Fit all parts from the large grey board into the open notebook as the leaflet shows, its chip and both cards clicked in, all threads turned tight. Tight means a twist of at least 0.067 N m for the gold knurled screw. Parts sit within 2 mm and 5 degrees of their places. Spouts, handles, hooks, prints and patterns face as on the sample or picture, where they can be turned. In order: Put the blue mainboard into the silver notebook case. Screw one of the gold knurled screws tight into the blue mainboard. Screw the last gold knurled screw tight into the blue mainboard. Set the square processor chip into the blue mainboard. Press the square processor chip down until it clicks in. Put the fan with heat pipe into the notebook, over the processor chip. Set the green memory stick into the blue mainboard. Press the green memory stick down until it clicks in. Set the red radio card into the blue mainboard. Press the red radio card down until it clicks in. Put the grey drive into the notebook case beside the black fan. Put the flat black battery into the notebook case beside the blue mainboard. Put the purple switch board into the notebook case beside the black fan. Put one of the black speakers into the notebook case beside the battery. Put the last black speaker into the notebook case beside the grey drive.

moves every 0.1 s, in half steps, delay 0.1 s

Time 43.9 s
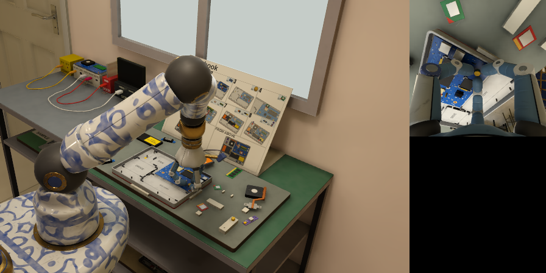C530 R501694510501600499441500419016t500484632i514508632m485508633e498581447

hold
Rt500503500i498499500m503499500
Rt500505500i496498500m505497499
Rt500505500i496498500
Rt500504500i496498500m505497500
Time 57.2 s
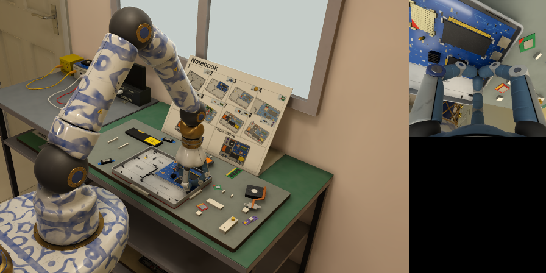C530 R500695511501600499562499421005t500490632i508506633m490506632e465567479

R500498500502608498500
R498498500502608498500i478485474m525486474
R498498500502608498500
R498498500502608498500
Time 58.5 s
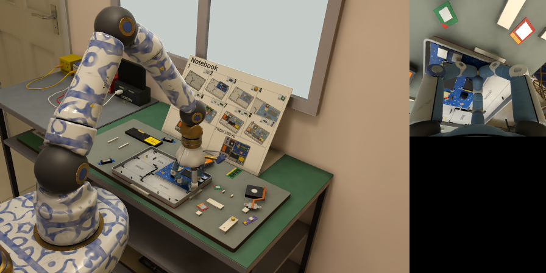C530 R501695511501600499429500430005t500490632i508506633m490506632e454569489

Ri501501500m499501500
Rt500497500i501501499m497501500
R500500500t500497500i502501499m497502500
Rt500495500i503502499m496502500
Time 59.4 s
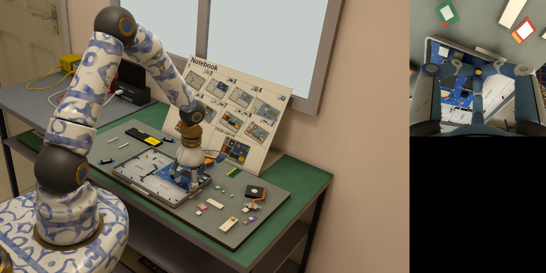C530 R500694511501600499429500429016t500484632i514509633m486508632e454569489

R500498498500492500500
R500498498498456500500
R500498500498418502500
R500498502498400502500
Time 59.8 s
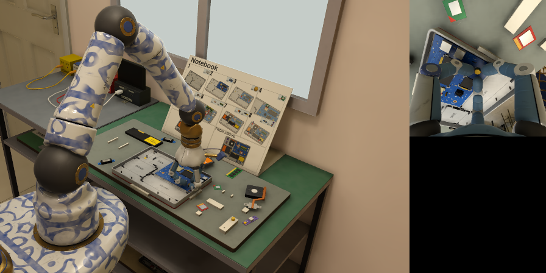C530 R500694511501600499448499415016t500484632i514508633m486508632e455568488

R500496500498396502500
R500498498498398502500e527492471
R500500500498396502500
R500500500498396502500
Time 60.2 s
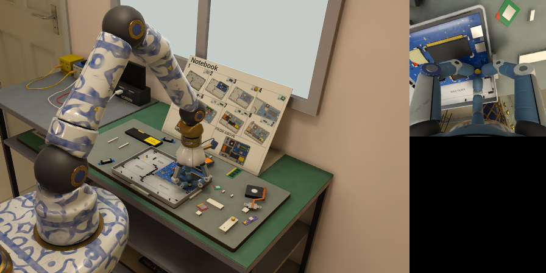C530 R500694511501600499525499403016t500484632i514508633m486508632e460567482

R500498500498396502500
R500500500498396502500
R500500500498396502500
R500500500498398502500
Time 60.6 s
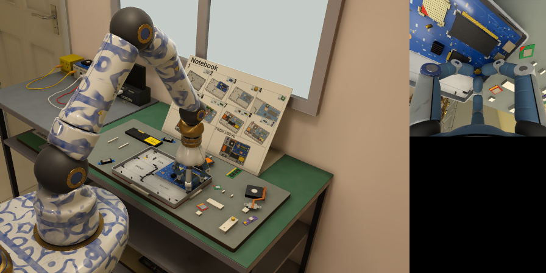C530 R500694511501600498587498451016t500484632i514508633m486508632e465566478

R502500498498398502500
R500500500498396502500
R500500500498394502500
R500500500498396502500e530504472
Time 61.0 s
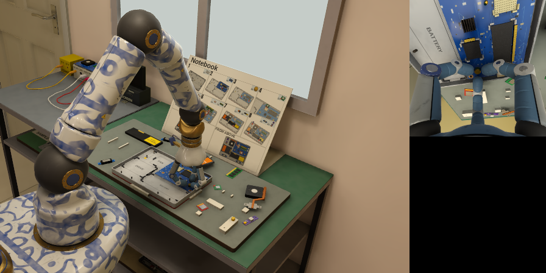C530 R500694511501600499596499529016t500484632i514508633m486508632e470566473

R500500500498396502500
R500500500498396502500
R500500500498396502500
R500500498498396502500
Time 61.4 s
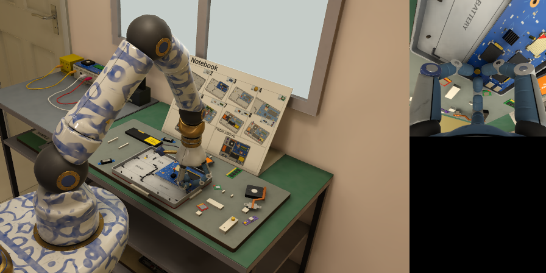C530 R500694511501600499545501589016t500484632i514508633m486508632e476567468

R500500498498398502500
R500498500498396502500
R500498500498396502500
R500500500498396502500
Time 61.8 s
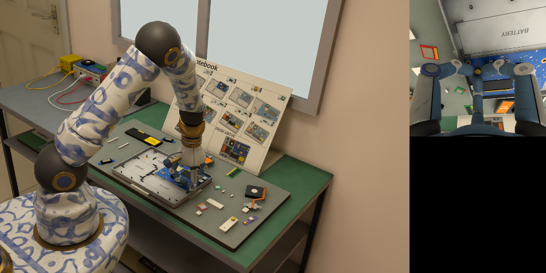C530 R500693511501600499467502595016t500484632i514508633m486508632e481569463

R500500500498396500500e530516472
R500500500498396500500
R500500500498396502500
R500500500498396502500
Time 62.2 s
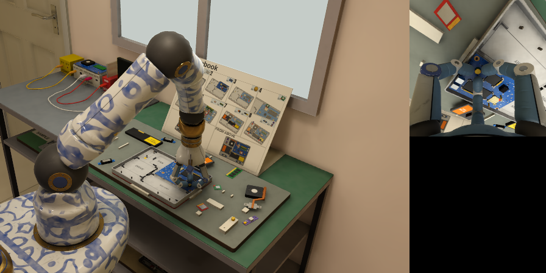C530 R500693511501600498409502542016t500484632i514508633m486508632e487572457

R500500500498396502500
R500502500498396502500
R500504500498396502500
R500504498500396502500
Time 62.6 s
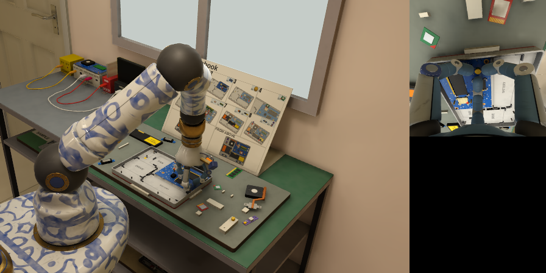C530 R501694511501600498407500463016t500484632i514508633m486508632e493576452

R500502500500404502500e526526475
R500500500498442500500
R500500500500480500500
hold
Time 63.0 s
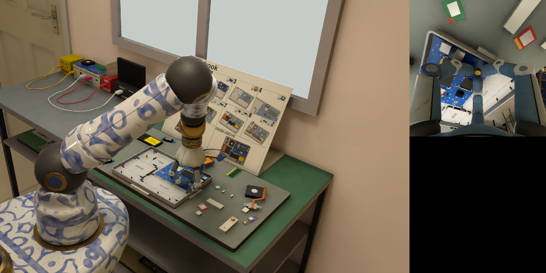C530 R501694511501600498441499419016t500484632i514508633m486508632e498581447

hold
Rt500503500i498499500m502499500
Rt500505500i496498500m504498500
Ri496498500m504498500
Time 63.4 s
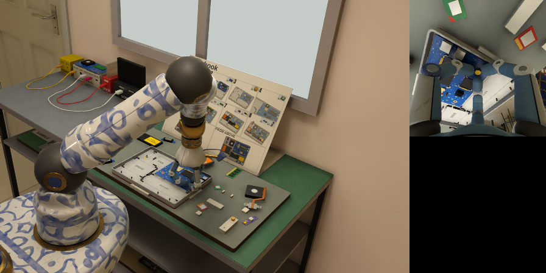C530 R501694511501600499441499419014t500485632i513507633m487507632e498581447

Rt500504500i496498500m504497500
Rt500504500i496498500m504497500
Rt500499500i499500500m500499500
Rt500503497i495497496m504497496
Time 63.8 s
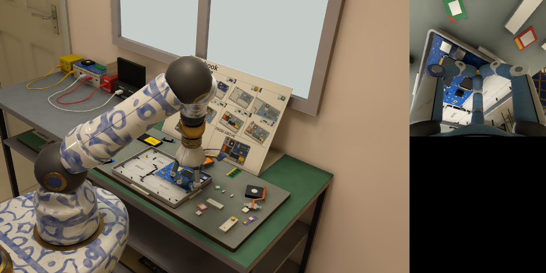C530 R501694511501600499441499419006t500489633i510506633m491505633e498581447

Rt500504497i494496496m506497496
R500502500500508500500
R500502500500546498500i495497497
R500502500500588498500m505497497
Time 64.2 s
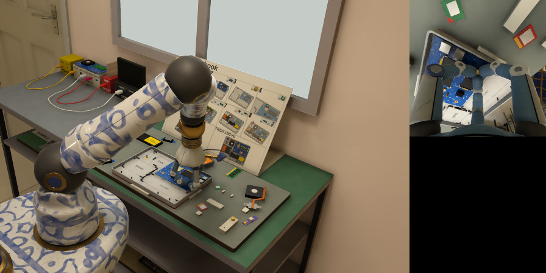C530 R500694511501600499435499424005t500489632i510505633m491505632e498581447

R500502500502608498500
R500502498502612498500
R500502498502612498500
R500502500502610498500e477484522
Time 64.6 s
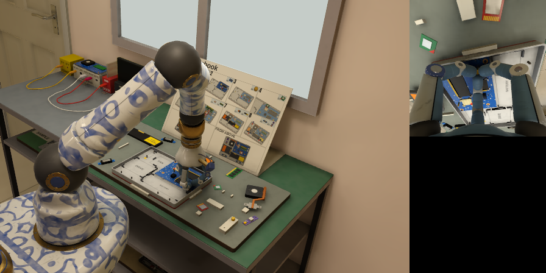C530 R500694511501600498400501494005t500489632i510505633m491505633e492576453

R500502500502610500500
R500502500502610500500
R500502500502610498500
R500502500502608498500
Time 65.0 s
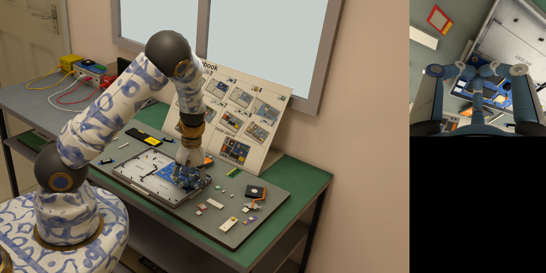C530 R500694511501600499429502571005t500489632i510505633m491505633e487572458

R500502500502610498500
R500502500502610498500
R500502500502610498500
R500502500502608500500
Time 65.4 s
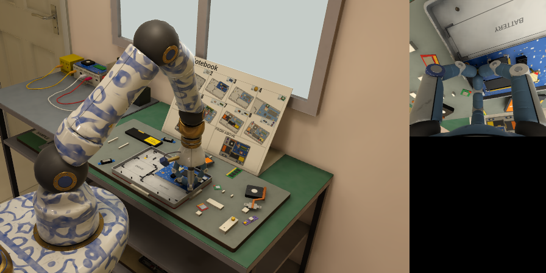C530 R500694511501600498506501600005t500489632i510505633m491505633e480569464

R500502500502608500500
R500502500502610498500
R500502500502610498500
R500502500502610498500i493498496
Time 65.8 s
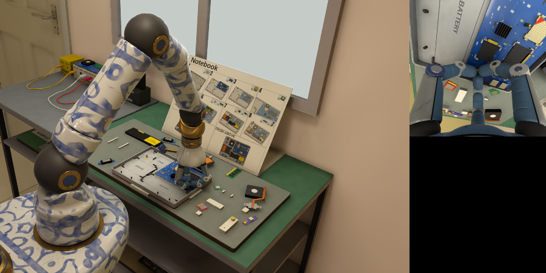C530 R500694511501600498578500563005t500489632i510505633m492505633e474567469

R498502502502608498500e479498522
R498502502502610498500
R500502500502610498500t500504498m505495496
R500502500502610498500t500505498i492499495m506493495
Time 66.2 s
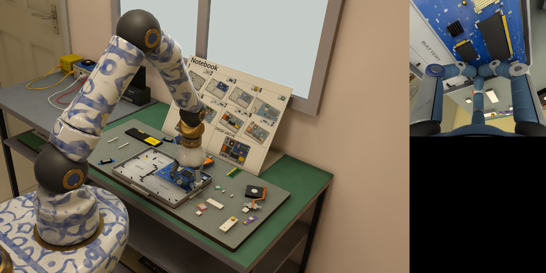C530 R500694511501600499599499484005t500489632i510504633m492507633e469566474

R500502500502610498500
R500502500502610498500t500506497i490499495m506491494
R500502500502608498500i489499494m507490493
R500502500502608498500
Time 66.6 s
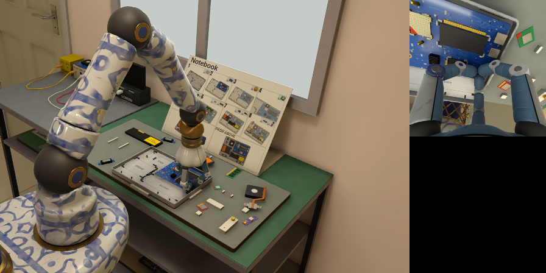C530 R500694511501600499554499416005t500489633i510504633m492508633e464567480

R500502500502610498500t500507495i488498492m508489491e477504522
R500502500502612498500
R500502500502610498500t500508495i486498491m509487490
R498502502502604498500
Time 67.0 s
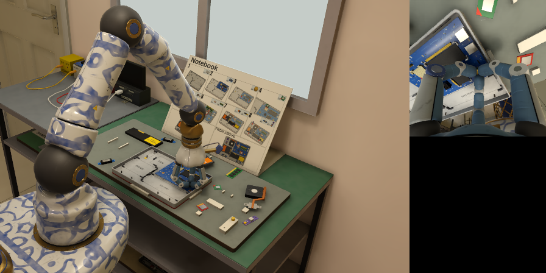C530 R500694511501600499473499404005t500489633i510503633m492508633e459567484

R500502500502576498500t500509494i484498490m510486489
R500502500500544498500t500510493i483498489m511486488
R500502500500522500500
Rt500511492i482497487m512485486
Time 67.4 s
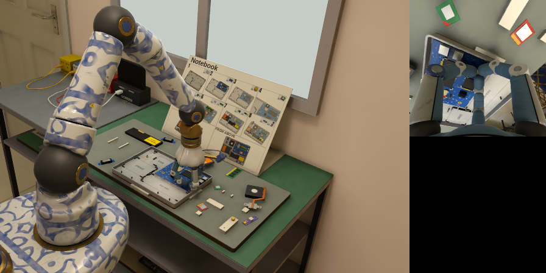C530 R500694511501600499430500428005t500490633i510503633m492507633e454569489

hold
Rt500512492i480497486m513484485
Rt500509494i484497490m512490489
Rt500503498i494499497m504495497
Rt500499500i501500500m499500500
